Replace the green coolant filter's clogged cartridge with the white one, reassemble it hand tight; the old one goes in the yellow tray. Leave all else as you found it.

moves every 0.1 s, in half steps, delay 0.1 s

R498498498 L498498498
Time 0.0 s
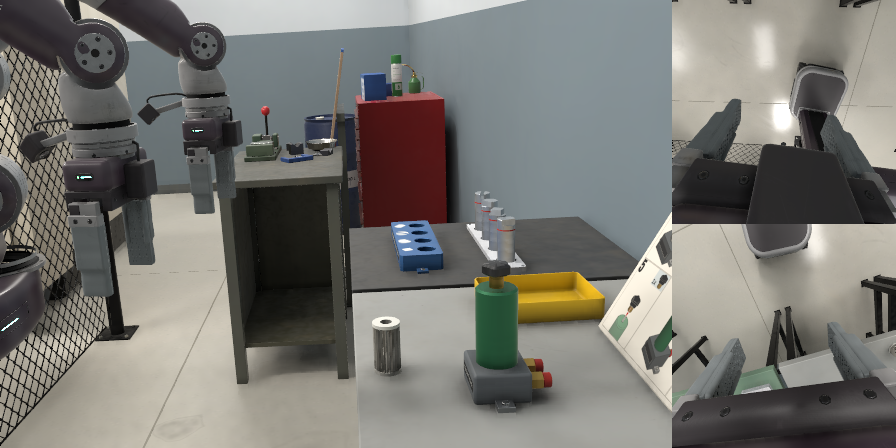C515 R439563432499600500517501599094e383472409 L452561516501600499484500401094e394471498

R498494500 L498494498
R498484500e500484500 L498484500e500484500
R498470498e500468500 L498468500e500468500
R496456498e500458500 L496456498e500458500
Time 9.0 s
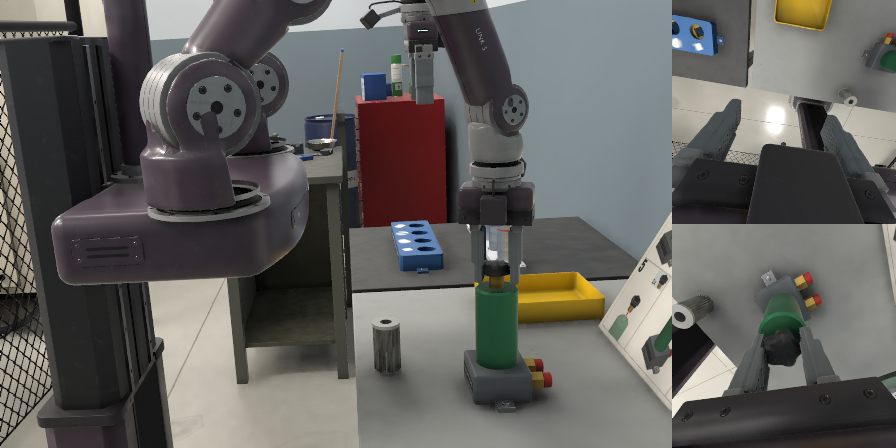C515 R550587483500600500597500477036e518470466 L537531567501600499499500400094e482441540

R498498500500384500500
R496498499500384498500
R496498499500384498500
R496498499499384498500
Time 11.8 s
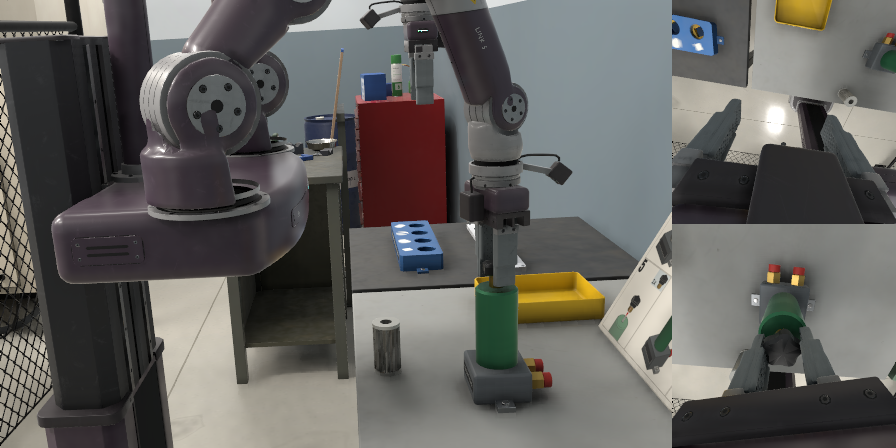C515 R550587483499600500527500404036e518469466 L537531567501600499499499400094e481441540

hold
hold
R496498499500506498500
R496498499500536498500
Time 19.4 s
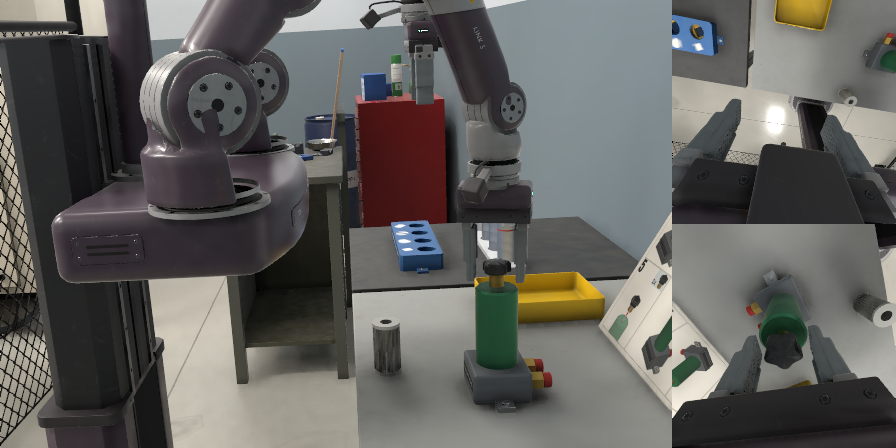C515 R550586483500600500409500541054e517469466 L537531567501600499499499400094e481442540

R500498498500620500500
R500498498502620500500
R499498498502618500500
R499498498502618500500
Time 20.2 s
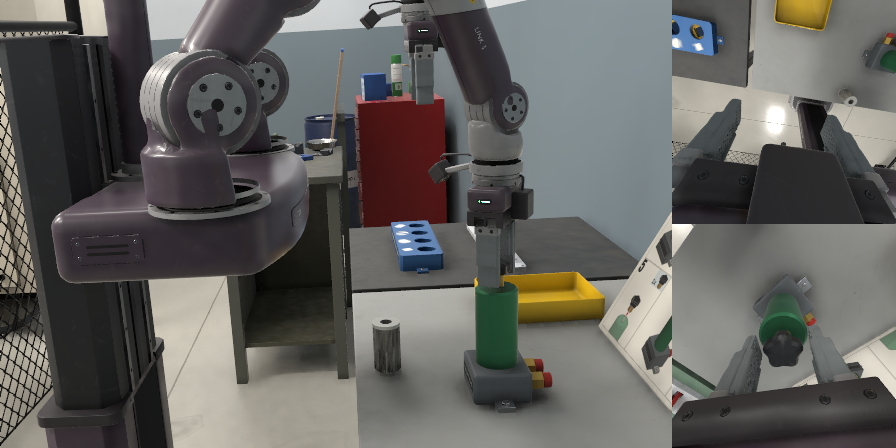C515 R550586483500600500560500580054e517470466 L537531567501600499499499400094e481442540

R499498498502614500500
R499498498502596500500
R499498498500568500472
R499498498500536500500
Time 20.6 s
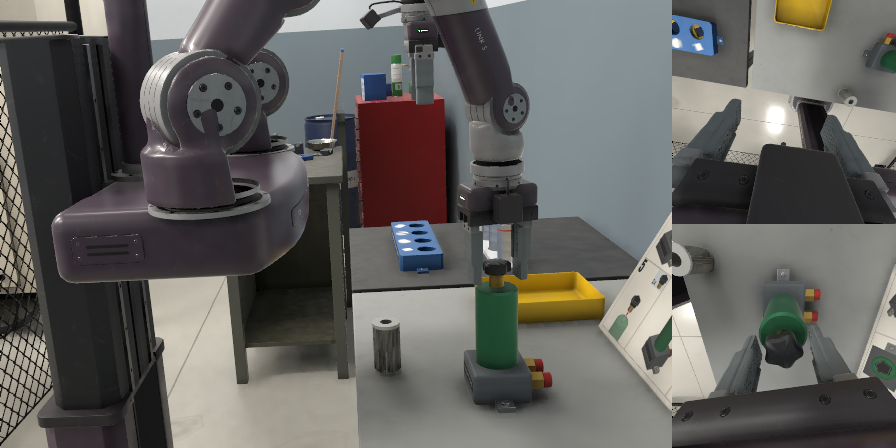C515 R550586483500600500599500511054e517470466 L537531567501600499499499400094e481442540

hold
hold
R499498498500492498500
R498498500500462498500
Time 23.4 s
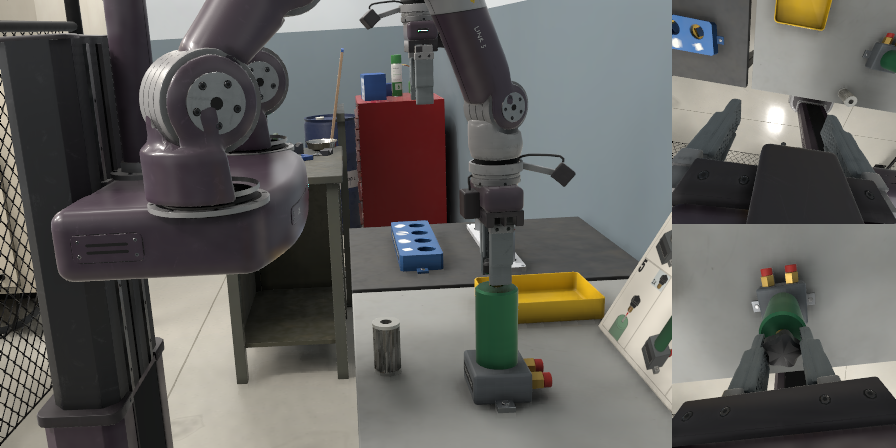C515 R550586483499600500511500401036e517469466 L537531567501600499499499400094e481442540

hold
hold
R501498496500500498518
hold
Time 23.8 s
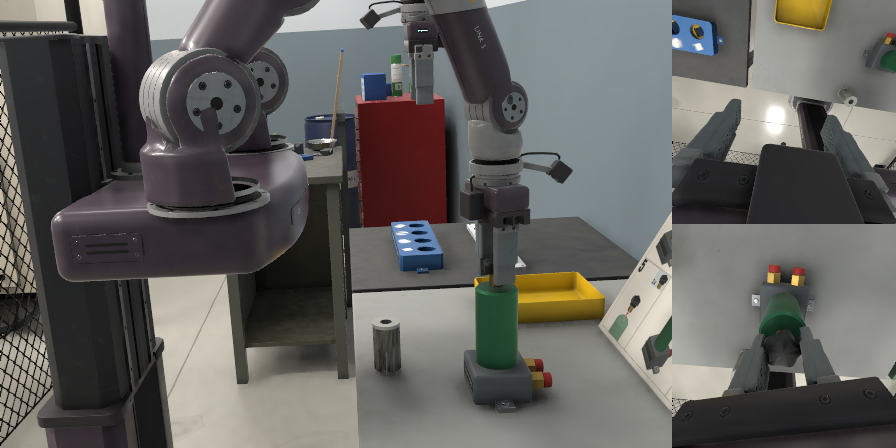C515 R550586483499600500527500404036e517469466 L537531567501600499499499400094e481442540

hold
hold
R496498499500508500500
R496498499500538500500
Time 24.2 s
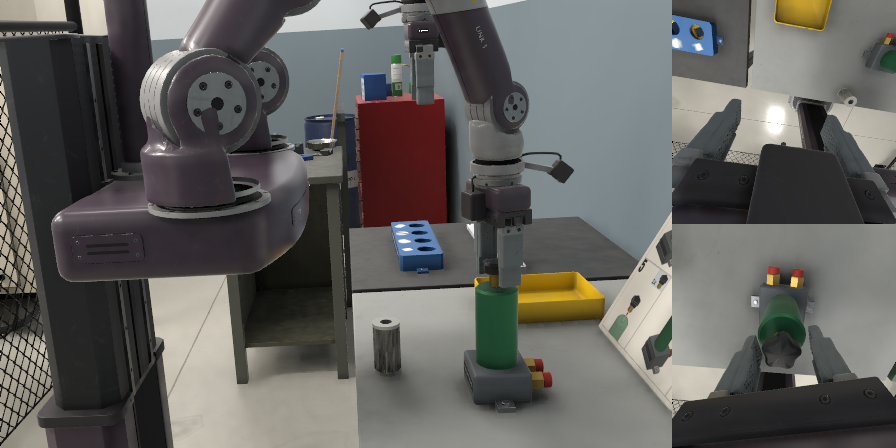C515 R550586483500600500527500404054e517469466 L537531567500600500499500400094e481442540

R496498499500572500500
R496498499502598500500
R498498500502612500500
R499498498500618500500
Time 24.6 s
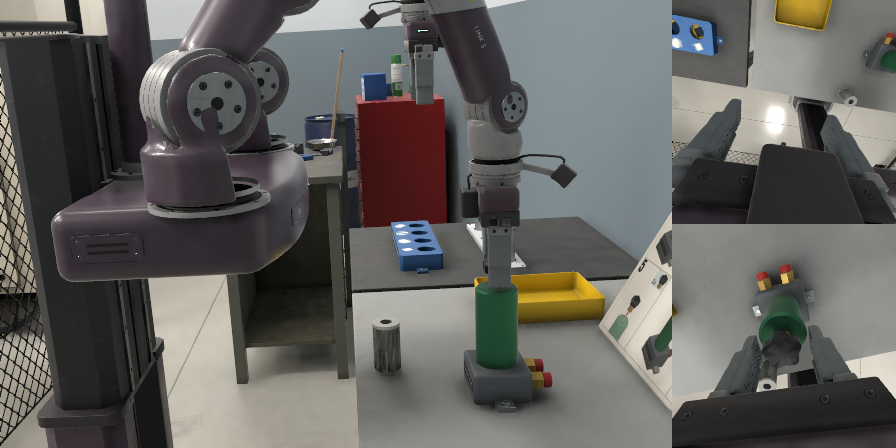C515 R550586483500600500480500402054e517469466 L537531567501600499499499400094e481442540

R497500497500620500500
R496500499500620500500
R498498500500618500500
R498498500500620500500
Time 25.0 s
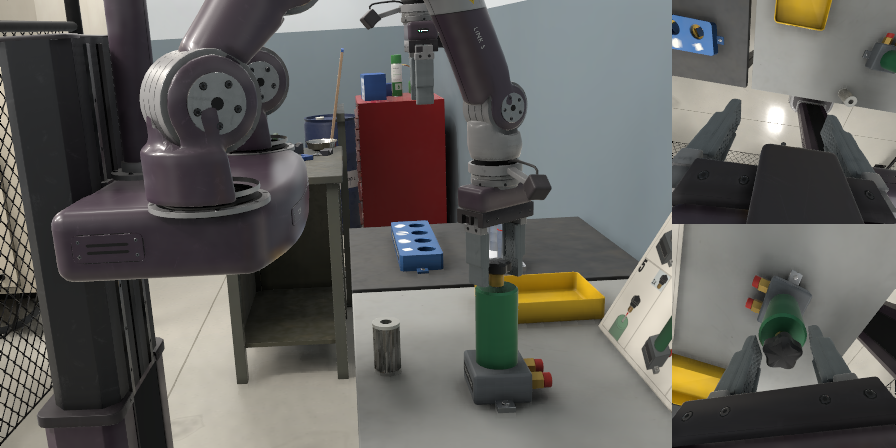C515 R550586483500600500411500454054e517469466 L537531567501600499499499400094e481442540

R498498500502620500500
R498498500502618500500
R498498500500618500500
R498498500500620500500
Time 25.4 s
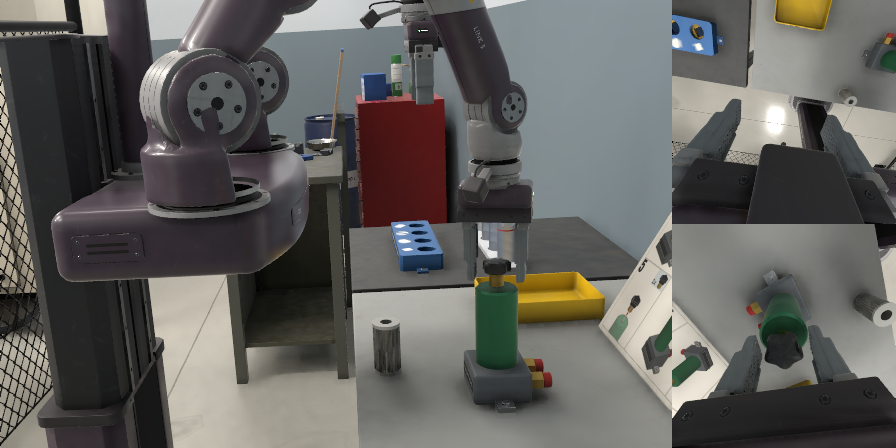C515 R550586483500600500409500541054e517469466 L537531567501600499499499400094e481442540

R498498500502620500500
R500498498502620500500
R500498498502620500500
R499498498500620500500
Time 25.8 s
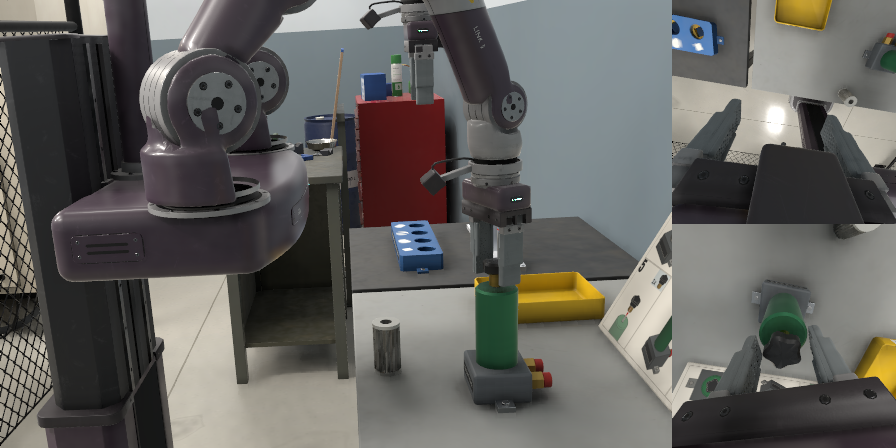C515 R550586483500600500475500597054e517470466 L537531567501600499499499400094e481442540

R499498498500620500500
R498500500502620500500
R499500498502618500500
R499498498500618500500
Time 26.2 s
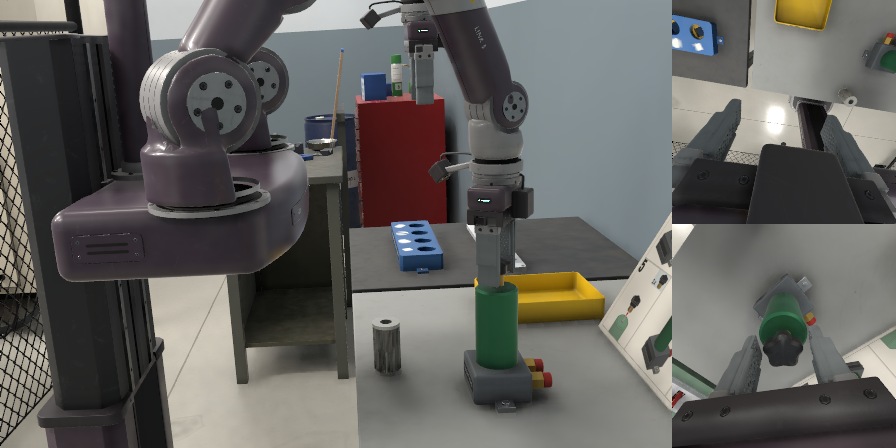C515 R550586483500600500561500580054e517470466 L537531567501600499499499400094e481442540

R499498498500616500500
R499498498502594500500
R499498498502568499471
R499498498500536498500
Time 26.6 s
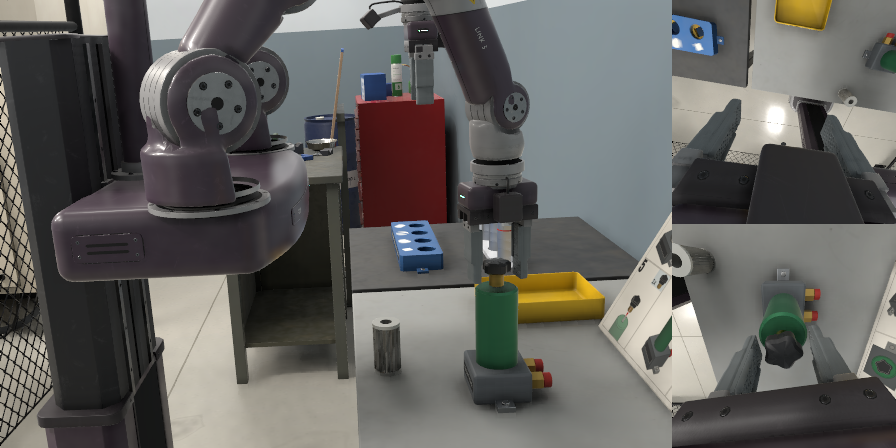C515 R550586483499600500599501510054e517470466 L537531567501600499499499400094e481442540

R497498497500512500500
hold
R499498498500494500500
R499498498500462500500
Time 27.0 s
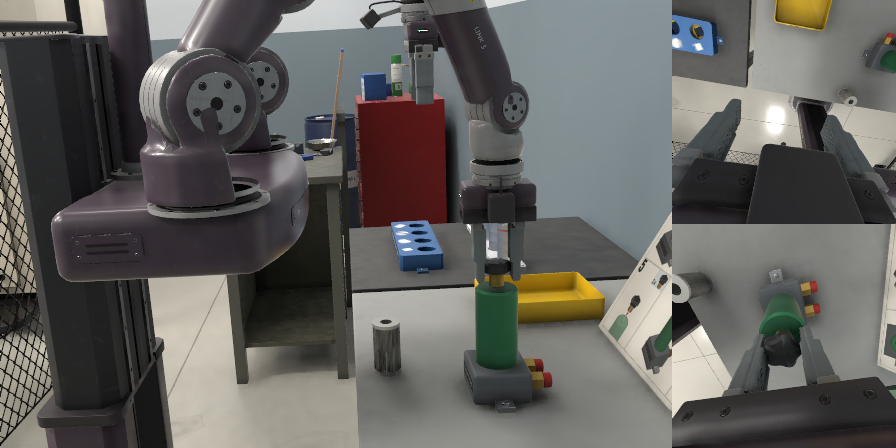C515 R550586483500600501600500493036e517470466 L537531567501600499499499400094e481442540

R498498500498428500500
R498498500498402500500
R498498500498386500500
R498498500499380498500
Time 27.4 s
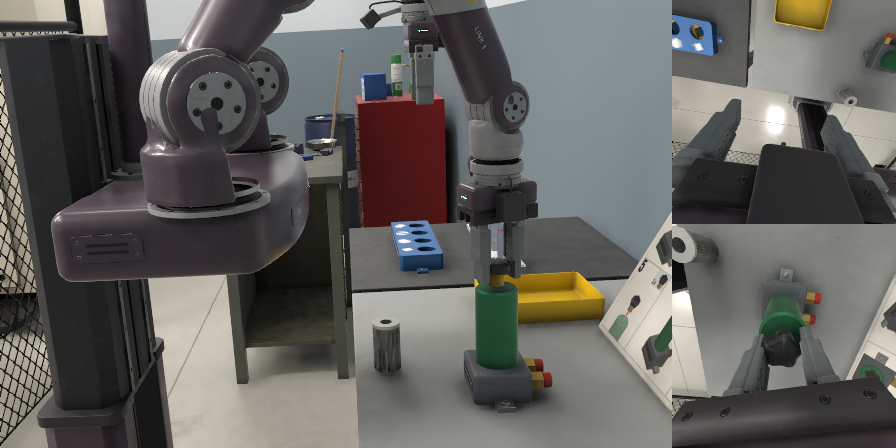C515 R550586483500600500592500539036e517470466 L537531567501600500499500400094e481442540

R496498499499380498500
R496498499499380498500
R497498497499380498500
R497498497499382498500
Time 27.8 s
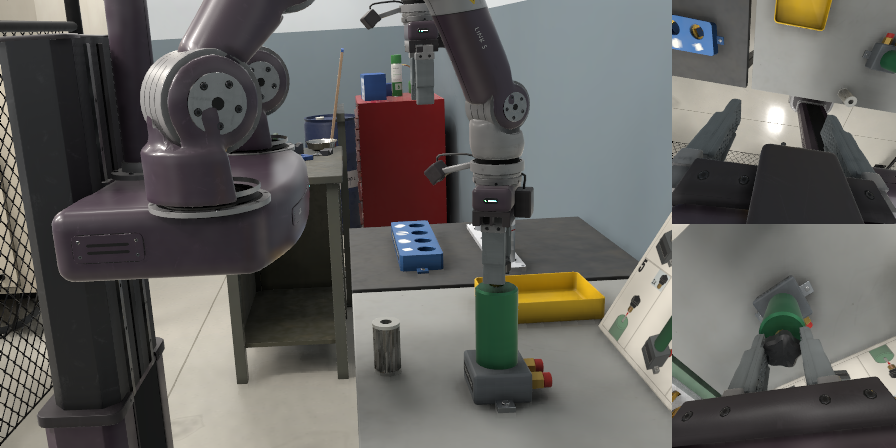C515 R550586483499600500526500597036e517470466 L537531567501600499499499400094e481442540

R497498497500382498500
R497498497500380498500
R497498497499380498500
R497498495500382498500
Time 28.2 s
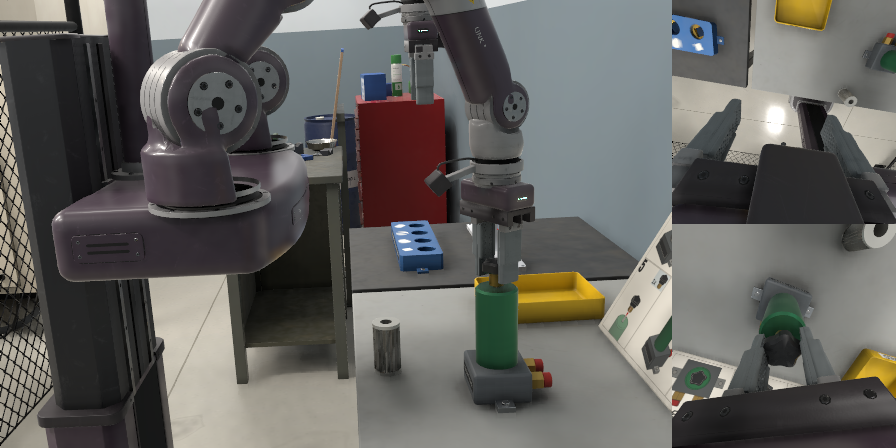C515 R550586484499600500441500581036e517470466 L537531567501600499499499400094e481442540

R497498495500382498500
R497498495500380498500
R497498495500380498500
R499498496500380498500e505494503 Le502502500
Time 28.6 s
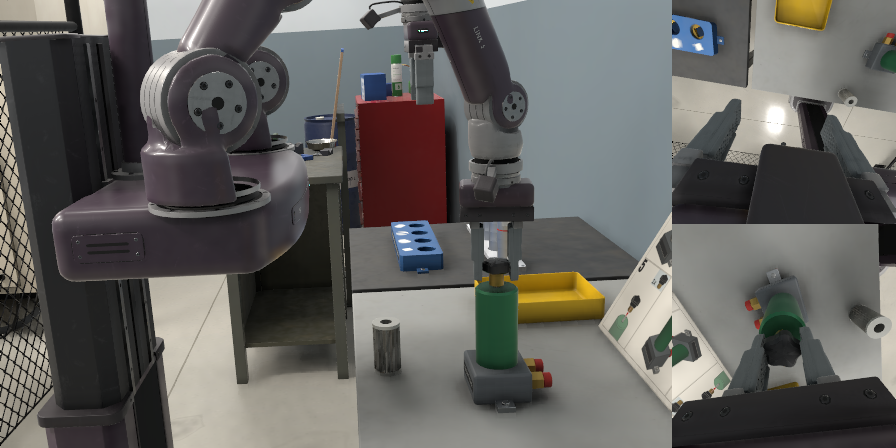C515 R550586483499600500400499505036e517470466 L537531567501600499499499400094e481442540

R499498496500380498500
R499498496500380498500
R499498496500382498500
R501498496500382498500
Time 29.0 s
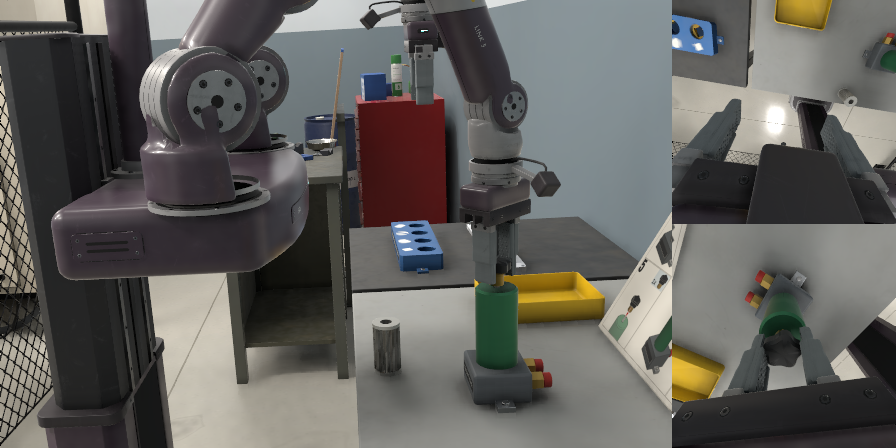C515 R550586483499600500434499425036e517469466 L537531567500600499499499400094e481442540

R501498496500384498500
R501498496500404498500
R500498498500432498500
R500498498500464498500
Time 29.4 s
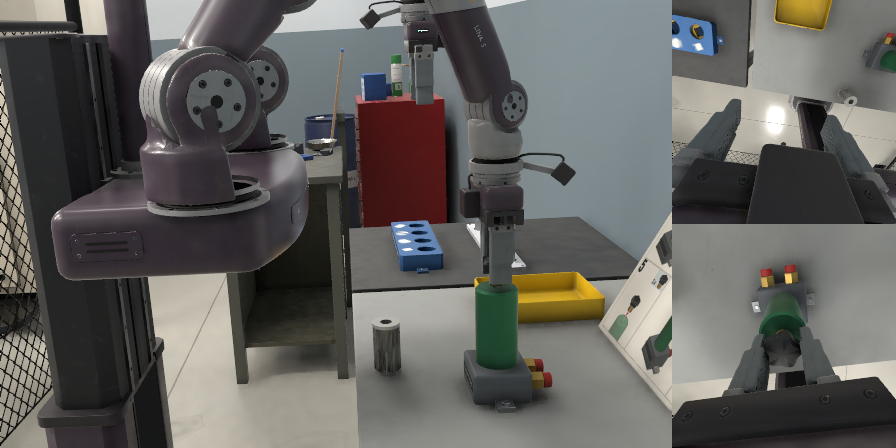C515 R550586483500600499511500401036e517469466 L537531567501600499499499400094e481442540

hold
R500498498500498498500
hold
R500498498502500499518
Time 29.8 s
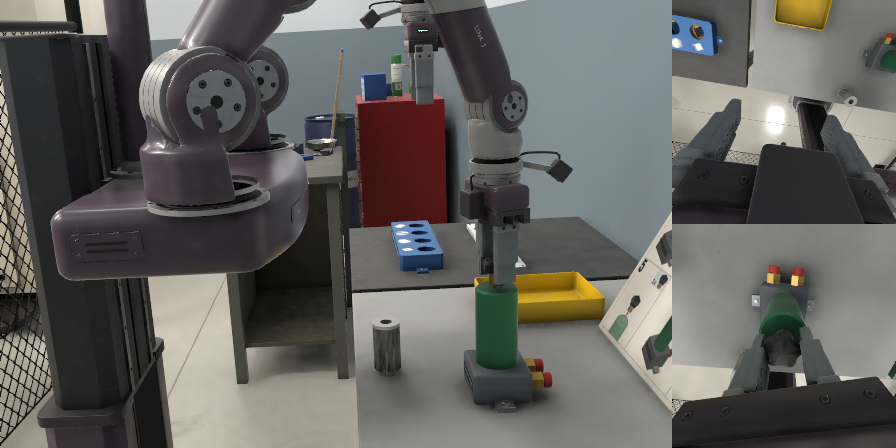C515 R550586483500600499527500404036e517469466 L537531567501600499499499400094e481442540

hold
hold
R497498497
R497498497500506500500
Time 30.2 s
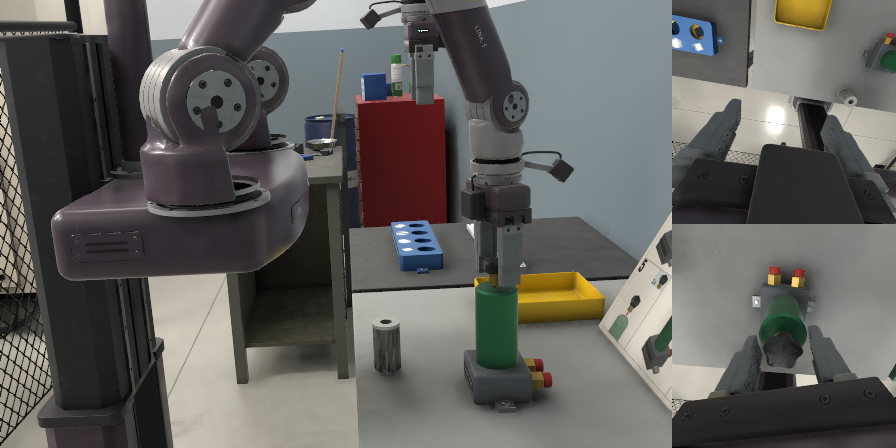C515 R550586483500600500527500404054e517469466 L537531567501600499499499400094e481442540

R497498497500536500500
R496498499500572500500
R496498499500598500500
R496500499500612500500
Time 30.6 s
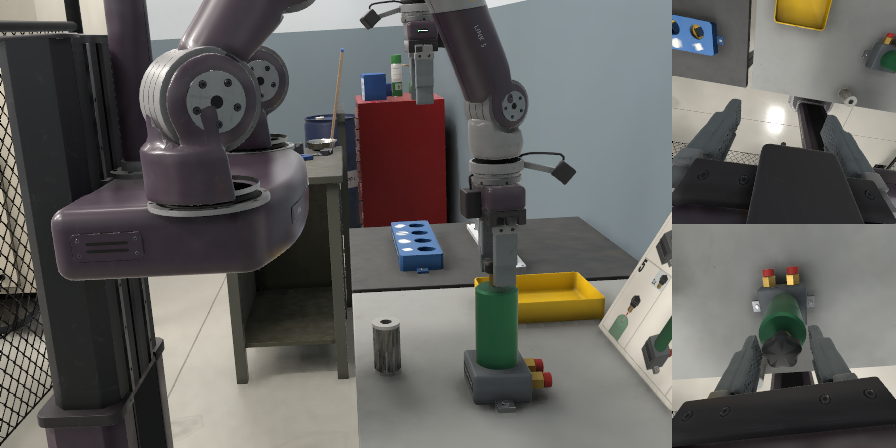C515 R550586483500600500500500400054e517469466 L537531567501600499499499400094e481442540

R496500499500618500500
R498498500502620500500
R499498498502620500500
R497498497500618500500
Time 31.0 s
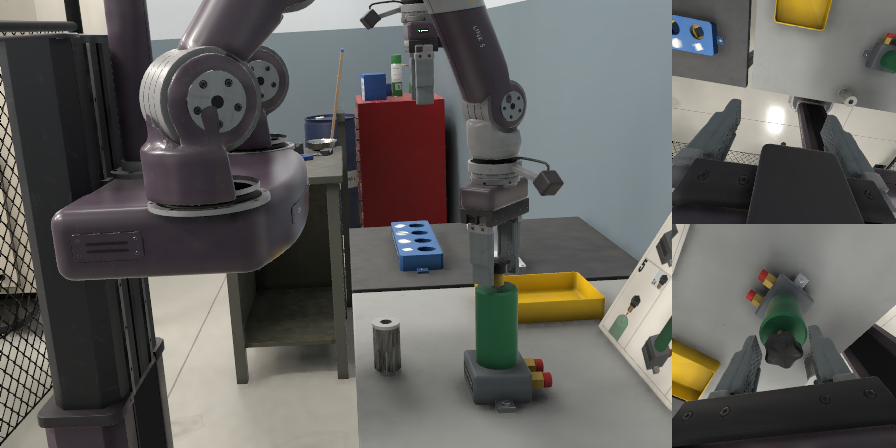C515 R550586483500600500423500436054e517469466 L537531567501600499499499400094e481442540

R496498499500618500500
R498498500502618500500
R500500500502620500500
R498500500501620502500
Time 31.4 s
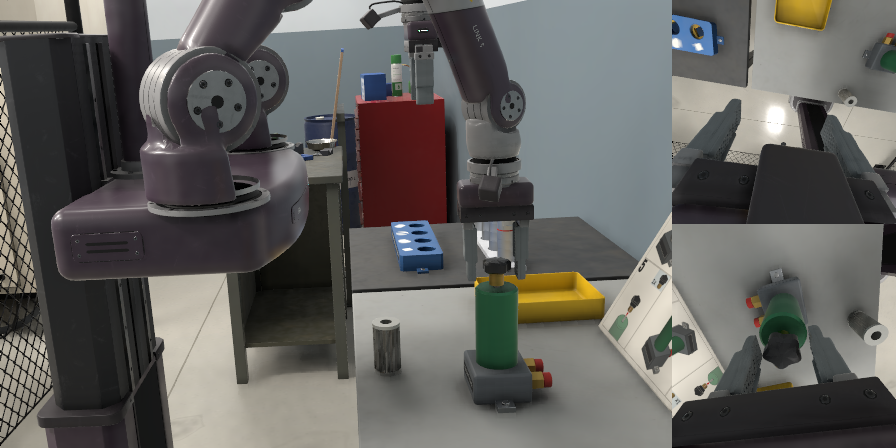C515 R550586483500600500402500519054e517469466 L537531567501600499499499400094e481442540

R498498500501620502500
R498498500500618500500
R498498500500620500500
R499498498500620500500
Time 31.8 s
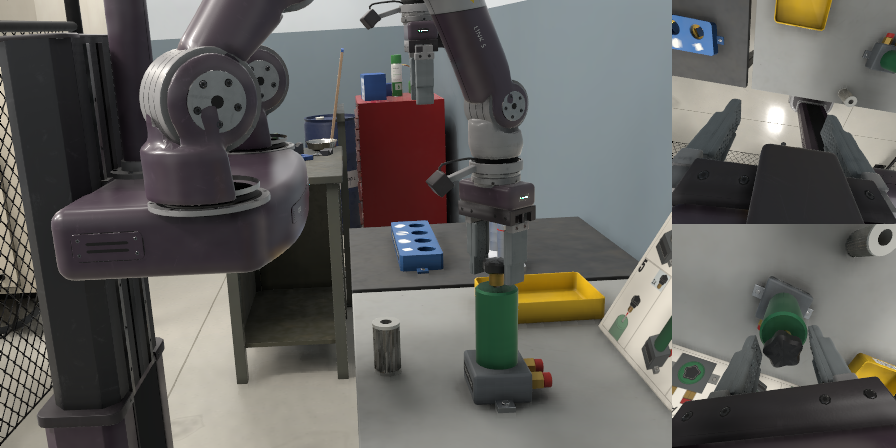C515 R550586483500600500454500589054e517469466 L537531567501600499499499400094e481442540

R500498498502620500500
R500498498502620500500
R499498498500620500500
R499500498500620500500
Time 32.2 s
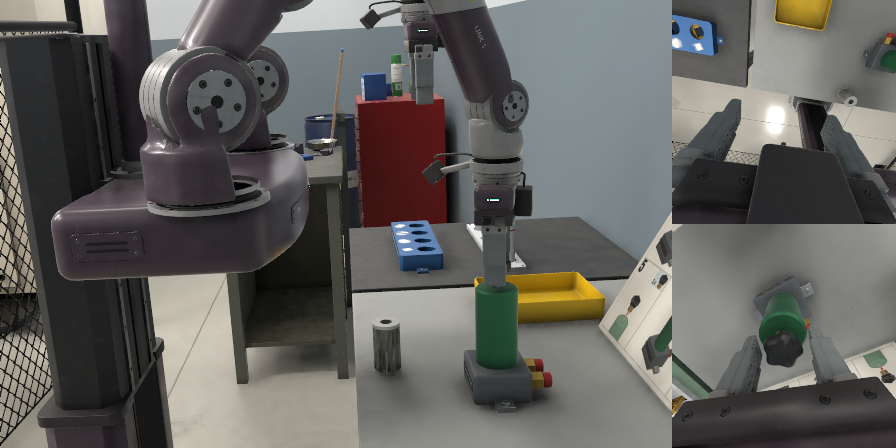C515 R550586483499600500541500591054e517470466 L537531567501600499499499400094e481442540

R499500498502620500500
R499498498502616500500
R499498498500594498500
R499498498500568498472
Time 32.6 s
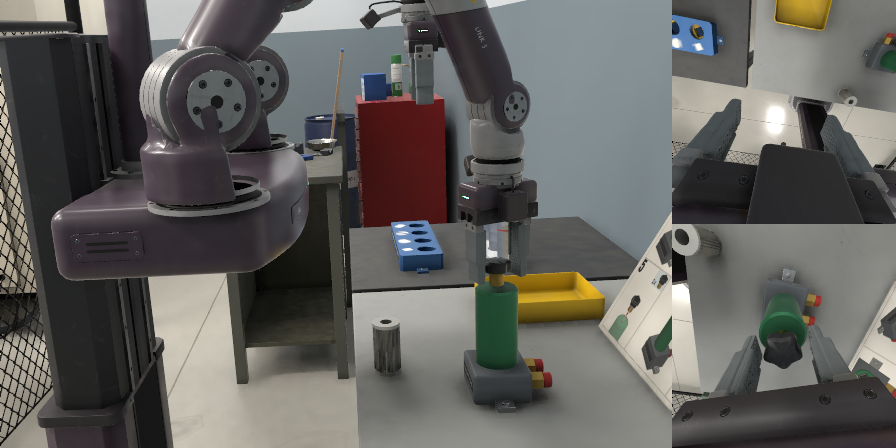C515 R550586483499600500597501526054e517470466 L537531567501600499499499400094e481442540

R499498498500536500500
hold
hold
R499498498500492500500
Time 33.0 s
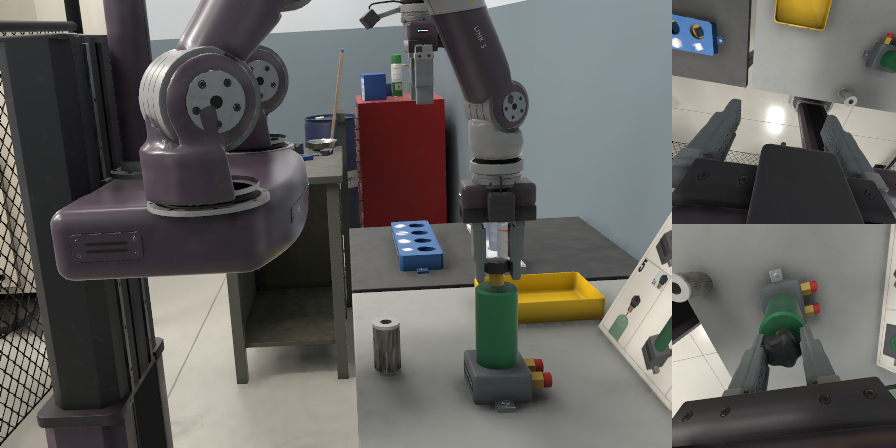C515 R550586483500600500600500494037e517470466 L537531567501600499499499400094e481442540

R499498498500462500500
R498498500500428500500
R498498500500402500500
R498498500500388500500
